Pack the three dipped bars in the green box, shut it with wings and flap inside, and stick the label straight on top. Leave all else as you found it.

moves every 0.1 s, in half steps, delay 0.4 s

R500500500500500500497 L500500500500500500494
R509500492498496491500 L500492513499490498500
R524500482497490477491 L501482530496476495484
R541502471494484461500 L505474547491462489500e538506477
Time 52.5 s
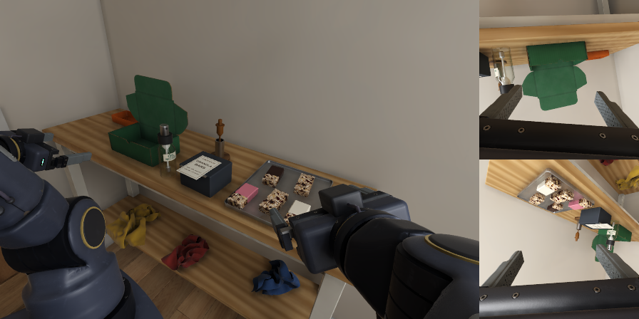C529 R532555326497541591405528484110e495501212 L397573396524535591409476533110e419500298

R553504464489480449500 L513466559489450483500
R558504457487478446494 L521464560489446478491
R561506455487478446500 L533468553488448473500
R563508454484476446495 L545470548489452468491e462506492
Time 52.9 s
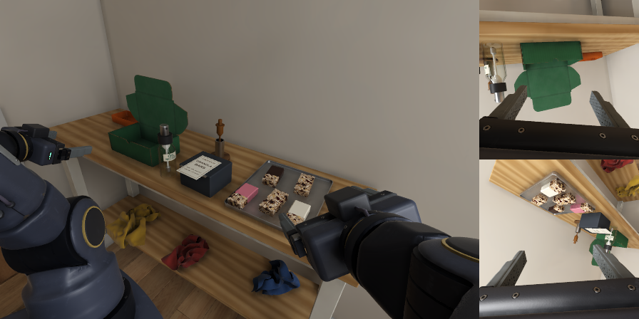C529 R536555323497544590412541477101e495501212 L398570401511537592404480520094e424500296

R568512447478474445500 L562474544488454460500e425502510
R571514439474472443494 L585486537482458453491e429492540
R578516434471472443500 L601496528477462449500
R581518428468470446494 L619506519471468446493
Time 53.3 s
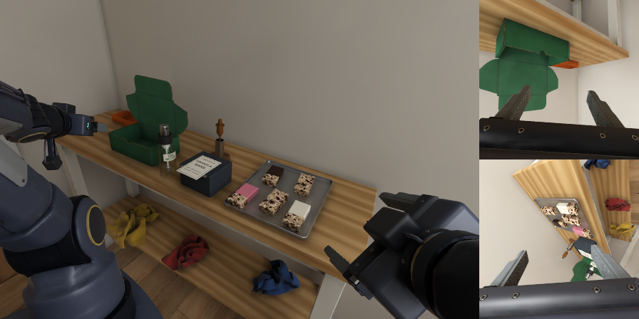C529 R547556315501551586434565462090e494501212 L403565412488544589401495489078e428501294

R581520423467470450500 L630512507467476447500
R582518414462468451494 L640512497461482449493
R583518409458468455500 L643510486456490453500
R582516401454468460493 L640506475453494456494
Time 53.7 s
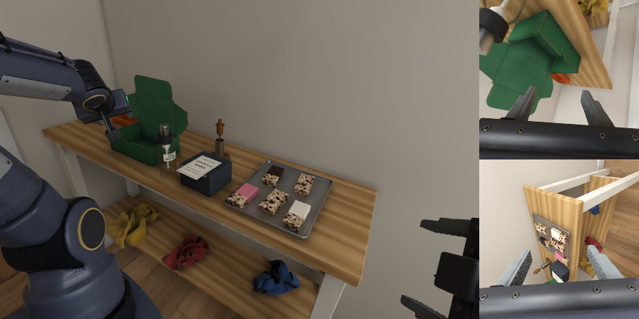C529 R562559302508565576473575439078e495500214 L421562418481561577411523460061e415499300

R583514393452468464500 L640498463451500460500
R582510386449466467494 L640492453447504464493
R577508380446466472500 L634482442445510468500
R570504383447470479497 L624472437443514472494
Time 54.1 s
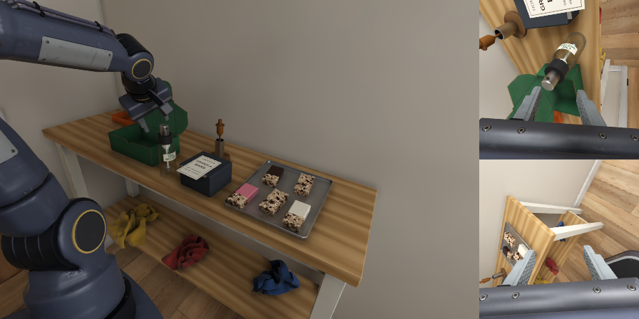C529 R578563284516579558512557419066e499499217 L450564417498584554428537441047e410496319

R557500399455474486500 L616458428441520476500
R539498431468482490500 L600450423441526479495
R521498462482490494500 L588438418439530483500
L573436419443530487497
